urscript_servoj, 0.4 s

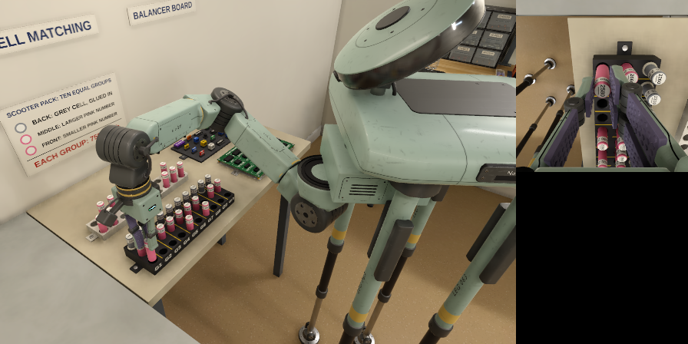R joints 43 113 -69 109 -61 101 15, 623 124 103, 0 0 -100, 84 -54 0, 16. Torso joints 548. Base. Camera 390 609 668, -1 -80 -60, -100 -2 4
servoj([0.7578, 1.9640, -1.2107, 1.8982, -1.0709, 1.7558, 0.2556])
rq_move(221)
set_torso([0.548])
set_base([0.000, 0.000, 0.0000])

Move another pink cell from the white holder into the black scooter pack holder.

servoj([0.7603, 1.9546, -1.2224, 1.9122, -1.0821, 1.7437, 0.2580])
rq_move(231)
set_base([0.000, 0.000, -0.0001])
